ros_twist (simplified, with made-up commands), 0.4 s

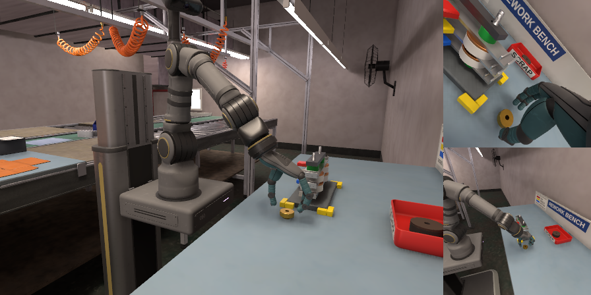R 452 -147 33, 0 0 -100, 100 0 0, 45, tips 12 11 104, 18 68 105, 4 68 105. Base. Camera 582 -698 258, -45 87 -19, 89 46 0

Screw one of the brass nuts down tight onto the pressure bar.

twist: {linear: {x: 0.004, y: 0.001, z: -0.043}, angular: {x: 0.00, y: 0.00, z: 0.00}}
gripper: {position: 0.032}
thumb: {thumb_x: 0.000, thumb_y: 0.020, thumb_z: 0.000}
index: {index_x: 0.000, index_y: -0.016, index_z: 0.000}
middle: {middle_x: 0.000, middle_y: -0.017, middle_z: 0.000}
cmd_vel: {linear: {x: 0.000, y: 0.000}, angular: {z: 0.000}}
